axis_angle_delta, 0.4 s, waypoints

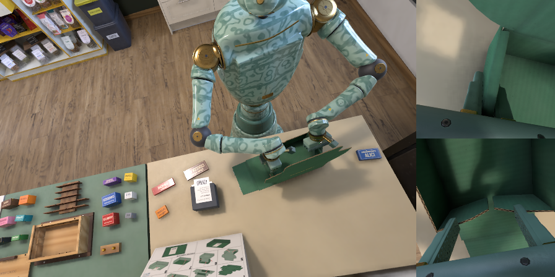R 450 -133 83, 0 0 -100, 100 3 0, 77. L 489 106 25, 48 0 -88, 1 -100 0, 10. Base. Camera 687 -324 1061, -43 -3 -90, 31 93 -19

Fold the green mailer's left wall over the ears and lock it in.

right position: 0.1 0.0 -1.0; rotation: 0.68 0.62 -0.39 0.1; gripper: 7.8
left position: 0.1 0.2 -1.6; rotation: 0.18 0.61 0.77 0.8; gripper: 0.8
base: 0.0 0.0 0.0
